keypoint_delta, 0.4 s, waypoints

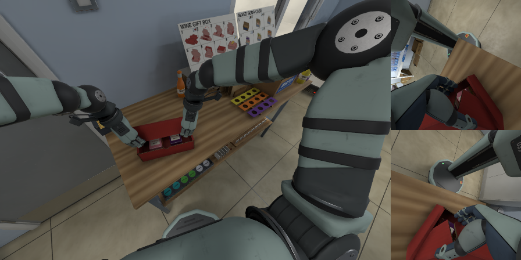R -27 415 356, -20 83 53, -14 51 -85, 70, tips 12 -2 105, 18 81 105, 3 81 105, -10 81 103. L -244 410 294, -12 83 55, -58 -51 64, 70, tips 13 2 105, 18 -80 106, 3 -81 105, -10 -81 102. Base. Camera 1366, 0 79 62, 100 0 0

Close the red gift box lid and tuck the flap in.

R463511483532509493483491511t501501500m500500500r500500499 L540512506477509477509490518t500500500i500499500m500500500r500501500 B500500500
